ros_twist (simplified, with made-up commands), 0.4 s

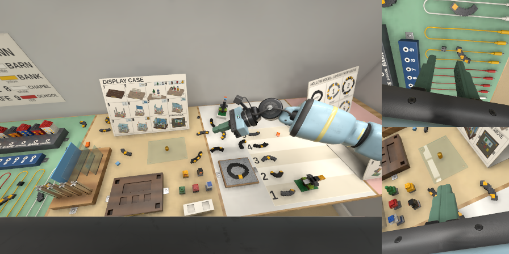R 511 -105 169, 10 79 -61, 99 -13 0, 0. L 355 684 190, -1 -1 -100, -100 4 1, 31. Base. Head 0 48. Camera 146 0 593, 67 0 -74, 0 -100 0

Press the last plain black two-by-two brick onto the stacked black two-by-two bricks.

right_twist: {linear: {x: 0.000, y: 0.000, z: 0.000}, angular: {x: 0.00, y: 0.00, z: 0.00}}
right_gripper: {position: 0.001}
left_twist: {linear: {x: -0.010, y: 0.091, z: -0.193}, angular: {x: 0.00, y: 0.00, z: 0.00}}
left_gripper: {position: 0.031}
cmd_vel: {linear: {x: 0.000, y: 0.000}, angular: {z: 0.000}}
head: {pan: 0.00, tilt: 0.00}
